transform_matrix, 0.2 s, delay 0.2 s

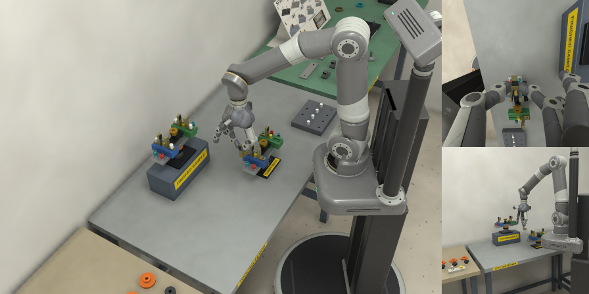R 427 -79 238, -1 9 -100, 76 -64 -7, 10, tips 0 -18 175, 30 95 177, 0 15 178, -30 100 175. Base. Camera 386 1240 1494, 6 -72 -69, -100 -3 -6
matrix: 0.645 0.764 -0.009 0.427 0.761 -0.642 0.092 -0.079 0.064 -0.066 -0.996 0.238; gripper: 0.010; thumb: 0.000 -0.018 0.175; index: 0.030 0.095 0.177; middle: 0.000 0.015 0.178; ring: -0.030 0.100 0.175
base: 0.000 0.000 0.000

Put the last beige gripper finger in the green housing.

matrix: 0.943 0.331 0.035 0.372 0.327 -0.940 0.102 -0.129 0.067 -0.085 -0.994 0.244; gripper: 0.000; thumb: 0.000 -0.001 0.168; middle: 0.000 -0.013 0.164; ring: -0.030 0.099 0.175
base: 0.000 0.000 0.001
